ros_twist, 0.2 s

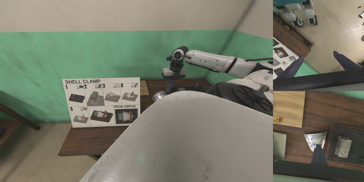R 233 -571 117, 0 1 -100, -72 -69 -1, 0. L 460 191 308, 0 0 -100, 0 100 0, 128. Base. Head -52 44. Camera 120 -65 560, 44 -57 -69, -79 -62 0

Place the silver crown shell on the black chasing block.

right_twist: {linear: {x: 0.106, y: 0.045, z: -0.079}, angular: {x: -0.02, y: 0.04, z: -0.73}}
right_gripper: {position: 0.040}
left_twist: {linear: {x: 0.000, y: 0.000, z: 0.000}, angular: {x: 0.00, y: 0.00, z: 0.00}}
left_gripper: {position: 0.128}
cmd_vel: {linear: {x: 0.000, y: 0.000}, angular: {z: 0.00}}
head: {pan: 0.00, tilt: 0.00}
